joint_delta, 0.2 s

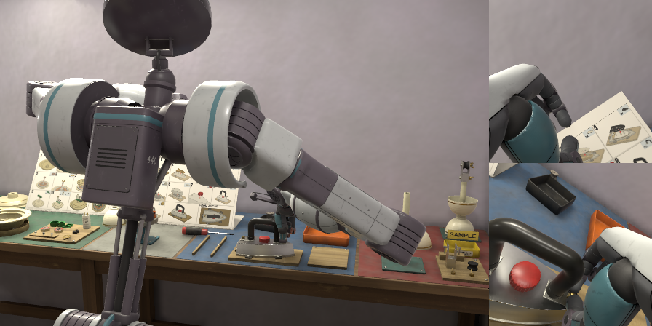R joints 56 48 -57 119 25 -77 60, 639 -158 60, 0 0 -100, 100 1 0, 0, tips 22 47 133, 27 71 137, 9 56 79. L joints 117 54 -101 106 37 -56 74, 848 246 342, 36 2 -93, -93 -4 -36, 5, tips 25 -40 134, 26 -77 136, 9 -54 92. Torso joints 506. Base. Camera -988 -625 677, 92 35 -20, 35 -93 0

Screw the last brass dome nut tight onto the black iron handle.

R496493502502484479523500t507527481i507471478m500500500 L501500500500500499500499t500501500i500500500m500500499 B500500500
